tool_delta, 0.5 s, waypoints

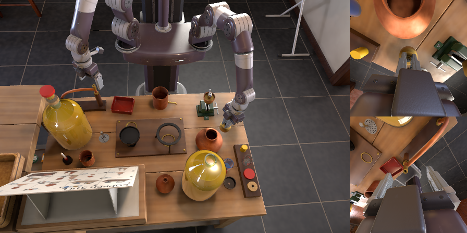R -333 908 715, 0 100 0, -87 0 49, 94. L 311 1038 582, -13 99 -6, -47 0 88, 15. Base. Camera 1813, 5 86 51, 100 -6 0

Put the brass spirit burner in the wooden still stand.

R500500500 L516498389508501435494 B500500500
